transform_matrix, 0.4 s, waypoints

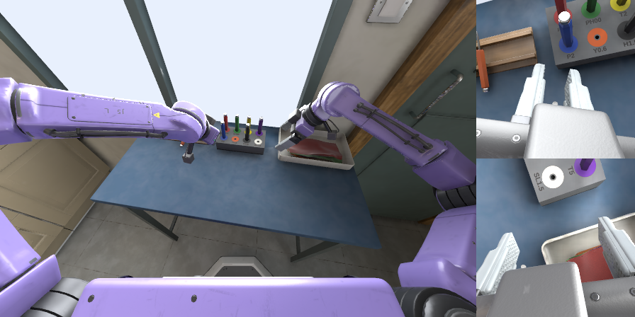R 545 -163 109, 23 44 -87, 94 -32 9, 93. L 541 93 127, 64 -12 -76, -46 -85 -25, 26. Base. Head 0 52. Camera 125 0 517, 62 0 -79, 0 -100 0
right matrix: 0.237 0.944 0.231 0.545 0.841 -0.318 0.437 -0.163 0.486 0.091 -0.869 0.109; gripper: 0.093
left matrix: 0.619 -0.457 0.639 0.541 -0.508 -0.853 -0.118 0.093 0.599 -0.252 -0.760 0.127; gripper: 0.026
base: 0.000 0.000 0.000
head: 0.000 0.908

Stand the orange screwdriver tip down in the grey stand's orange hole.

right matrix: 0.237 0.944 0.231 0.545 0.841 -0.318 0.437 -0.163 0.485 0.091 -0.870 0.109
left matrix: 0.299 -0.682 0.668 0.545 -0.846 -0.512 -0.145 0.129 0.441 -0.522 -0.730 0.120
head: -0.003 0.910
